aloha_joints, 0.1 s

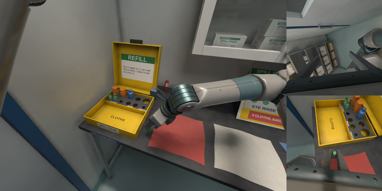R joints 96 38 -95 135 -112 67 55, 509 -42 73, 33 38 -86, 75 -67 0, 20. L joints 127 -5 5 92 10 99 74, 48 290 666, -63 24 -73, 63 -39 -67, 128. Torso joints 574. Base. Head -2 36. Camera 142 -4 515, 81 -3 -59, -4 -100 0
[2.222, -0.091, 0.081, 1.599, 0.175, 1.734, 1.285, 1.00, 1.667, 0.660, -1.656, 2.355, -1.961, 1.164, 0.953, 0.16, 0.574, 0.000, 0.000, 0.000, -0.036, 0.629]

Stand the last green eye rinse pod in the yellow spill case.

[2.224, -0.090, 0.081, 1.595, 0.175, 1.736, 1.285, 1.00, 1.742, 0.650, -1.619, 2.337, -1.857, 1.184, 0.930, 0.13, 0.573, 0.000, 0.000, 0.000, -0.037, 0.629]
